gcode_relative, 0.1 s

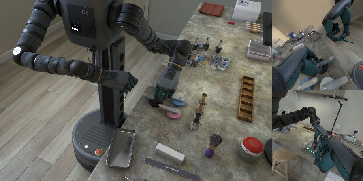R 172 246 66, -50 28 -82, -10 92 37, 0, tips 18 37 107, 19 53 108, 7 45 63, -10 43 56, -22 42 51. L 151 357 33, 5 -17 -98, -100 0 -5, 4, tips 16 -33 124, 15 -61 125, 7 -44 71, -10 -40 63, -21 -39 57. Camera 806 523 639, -70 -28 -65, -40 92 4

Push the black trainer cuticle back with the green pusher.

T2 G91 G1 X0.0 Y0.0 Z0.0 A0.0 B0.0 C0.0 S0.0
T2 M100 (thumb) -0.1 -0.9 -0.1
T2 M100 (index) 0.2 1.0 -0.5
T2 M100 (ring) 0.1 0.1 -1.3
